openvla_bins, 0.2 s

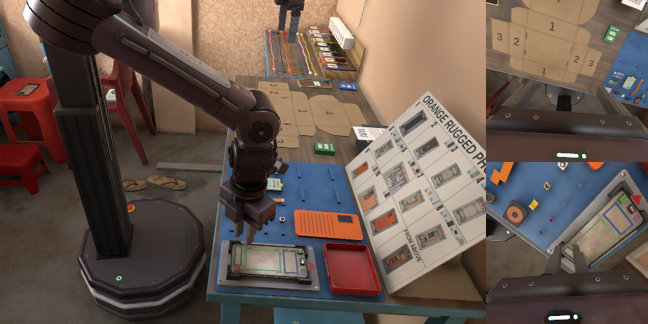R 2 154 717, -6 80 60, 72 45 -53, 20. L 132 -393 1025, -6 80 60, 16 60 -78, 110. Base. Camera 607, 6 -80 -60

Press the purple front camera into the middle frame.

132 117 144 124 182 169 46 128 128 128 128 128 128 255 128 128 128
